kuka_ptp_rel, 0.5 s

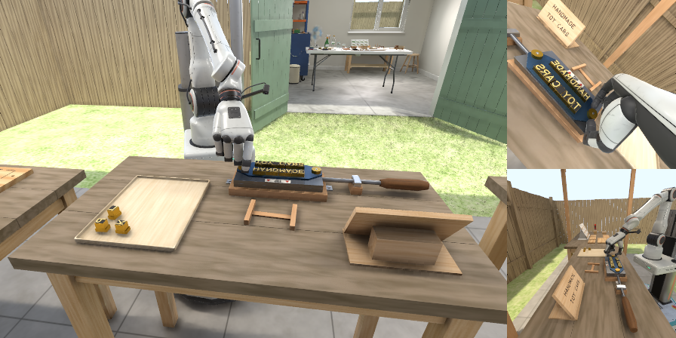R joints -11 -13 136 -30 26 27, 516 75 899, 2 -1 -100, 100 -5 2, 15, tips 19 40 154, 25 91 156, 9 63 90, -14 59 79, -31 59 72. Torso joints 402. Base. Camera 1246 -40 1294, -86 17 -47, 20 98 -1

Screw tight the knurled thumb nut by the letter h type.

PTP_REL {A1 4.90, A2 0.39, A3 -0.30, A4 29.75, A5 -2.40, A6 -39.24}
GRIP(9.1)
SET_thumb({thumb_x 4.9, thumb_y 6.2, thumb_z 0.0})
SET_index({index_x 0.6, index_y 1.3, index_z 0.1})
SET_middle({middle_x 0.0, middle_y -1.0, middle_z 15.9})
SET_ring({ring_x 0.2, ring_y -2.0, ring_z 14.2})
SET_little({little_x 0.4, little_y -4.0, little_z 13.0})
